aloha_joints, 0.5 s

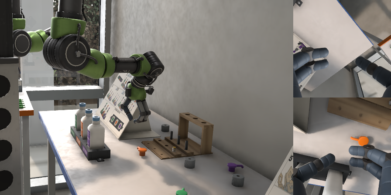R joints -1 -13 101 40 -88 89, 372 -146 111, 0 0 -100, 0 -100 0, 23, tips 0 -21 129, 12 20 131, -12 20 131. L joints 18 -7 118 -42 -107 -102, 367 385 242, 0 0 -100, -34 94 0, 45, tips 0 32 130, 12 -31 131, -12 -31 131. Torso joints 817. Base. Camera -479 -1051 464, 69 69 -20, 71 -70 5
[0.307, -0.122, 2.051, -0.734, -1.870, -1.779, 0.36, 0.000, 0.032, 0.130, 0.012, -0.031, 0.131, -0.012, -0.031, 0.131, -0.012, -0.230, 1.764, 0.702, -1.540, 1.555, 0.18, 0.000, -0.021, 0.129, 0.012, 0.020, 0.131, -0.012, 0.020, 0.131, 0.817, 0.000, 0.000, 0.000]

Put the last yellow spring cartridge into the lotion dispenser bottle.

[0.307, -0.123, 2.053, -0.734, -1.870, -1.779, 0.36, 0.000, 0.032, 0.129, 0.012, -0.031, 0.130, -0.012, -0.031, 0.130, 0.246, -0.004, 1.391, 0.647, -1.581, 1.249, 0.19, 0.000, -0.021, 0.129, 0.012, 0.020, 0.131, -0.012, 0.020, 0.131, 0.817, 0.000, 0.000, 0.000]
